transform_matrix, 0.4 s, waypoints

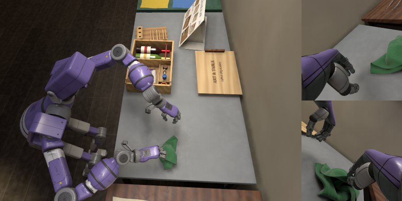R 623 -197 79, 52 15 -84, 81 23 54, 0, tips 17 44 122, 22 57 125, 4 54 124, -12 51 122. L 660 -3 100, 0 0 -100, -98 18 0, 30, tips 15 -25 124, 21 -69 125, 4 -70 125, -13 -70 122. Base. Camera 656 -617 1202, -9 56 -83, 99 9 -4
right matrix: -0.271 0.812 0.517 0.623 0.962 0.228 0.147 -0.197 0.001 0.537 -0.843 0.079; gripper: 0.000; thumb: 0.017 0.044 0.122; index: 0.022 0.057 0.125; middle: 0.004 0.054 0.124; ring: -0.012 0.051 0.122
left matrix: -0.181 -0.983 -0.002 0.660 -0.983 0.181 0.003 -0.003 -0.002 0.003 -1.000 0.100; gripper: 0.030; thumb: 0.015 -0.025 0.124; index: 0.021 -0.069 0.125; middle: 0.004 -0.070 0.125; ring: -0.013 -0.070 0.122
base: 0.000 0.000 0.000

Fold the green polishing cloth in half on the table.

right matrix: -0.264 0.834 0.485 0.626 0.965 0.230 0.129 -0.200 -0.004 0.502 -0.865 0.095; thumb: 0.017 0.058 0.116; index: 0.020 0.045 0.121; middle: 0.004 0.050 0.122
left matrix: -0.181 -0.983 -0.003 0.660 -0.983 0.181 0.002 -0.003 -0.002 0.003 -1.000 0.100; index: 0.021 -0.070 0.125; middle: 0.004 -0.069 0.125; ring: -0.013 -0.071 0.122
